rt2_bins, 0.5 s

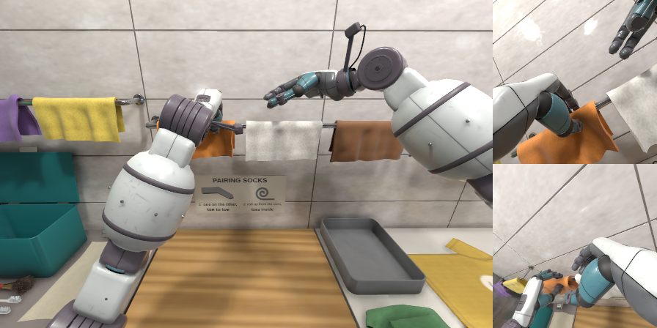R 838 -72 1384, 0 91 -40, 100 0 0, 52, tips 21 22 153, 30 94 155, 6 94 155. L 897 93 1311, 77 -1 -64, -64 0 -77, 18, tips 21 -35 155, 30 -73 156, 6 -73 157. Base. Head 0 22. Camera 224 0 1449, 93 0 -38, 0 -100 0

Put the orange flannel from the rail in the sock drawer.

0 128 128 128 128 128 128 145 128 128 128 128 128 128 128 128 128 126 128 130 128 128 128 255 128 128 128 128 128 128 128 128 128 128 128 128 128 128
